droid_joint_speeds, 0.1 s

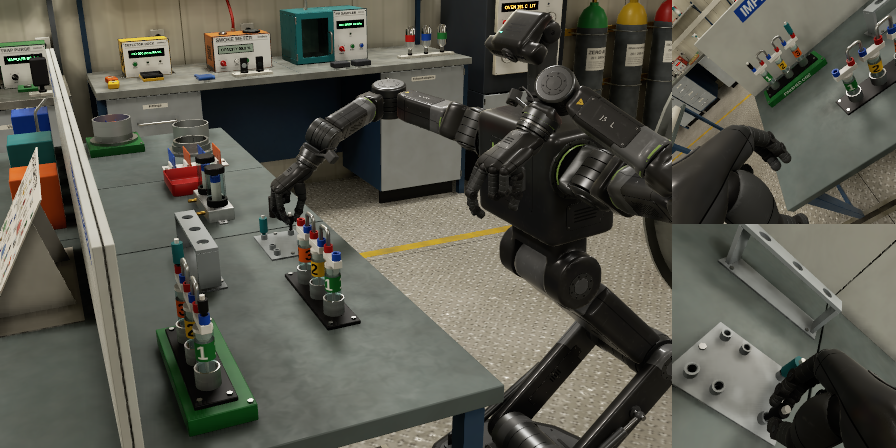R joints 118 75 -119 113 68 -54 46, 488 -362 51, 0 0 -100, 100 0 0, 9, tips 15 32 124, 24 55 126, 7 56 126, -10 41 63, -21 39 57. L joints 134 77 -79 136 100 -99 60, 308 274 257, 0 0 -100, -100 0 0, 56, tips 15 -11 125, 24 -82 125, 7 -82 125, -10 -40 66, -21 -39 60. Torso joints 253. Base. Camera 1013 1321 706, -34 -87 -36, -93 37 -3

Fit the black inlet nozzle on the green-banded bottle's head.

[0.20, -0.03, 0.21, -0.01, 0.29, -0.33, -0.15, 1.00, 0.000, 0.000, 0.000, 0.000, 0.000, 0.000, 0.000, 0.000, 0.000, 0.000, 0.000, 0.000, 0.000, 0.000, 0.000, 0.00, 0.00, 0.00, 0.00, 0.00, 0.00, 0.00, 0.41, 0.000, 0.000, 0.000, 0.000, 0.000, 0.000, 0.000, 0.000, 0.000, 0.000, 0.000, 0.000, 0.000, 0.000, 0.000, 0.000, 0.000, 0.000, 0.00]
